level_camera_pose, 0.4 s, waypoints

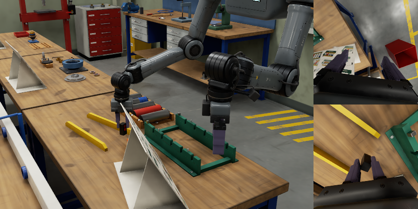R -163 700 1548, 0 100 0, 100 0 1, 31. L 161 465 913, 0 100 0, -14 0 -99, 94. Base. Camera 789, -1 36 93, 100 1 0
R459675637500600500600500501031 L540616478500600500486500401094 B500500500

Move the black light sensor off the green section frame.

R459682637500600500600500501012
